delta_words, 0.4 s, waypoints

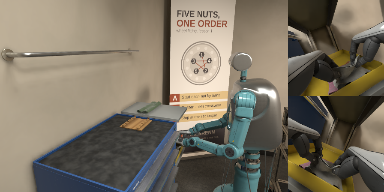R 278 775 1453, -48 84 -25, -85 -38 38, 0, tips 11 44 122, 19 52 125, 3 54 125. L 251 775 1392, -14 84 53, 85 38 -38, 0, tips 15 -42 124, 20 -54 126, 4 -49 123. Base. Camera 1439, 0 24 97, 100 1 0

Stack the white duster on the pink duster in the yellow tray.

R right 1 down 1 tipright 1 open 27t505481502i502516500m501514500 L right 2 down 1 near 1 tipnear 1 tipright 1 open 27t500517501i500486499m500481502
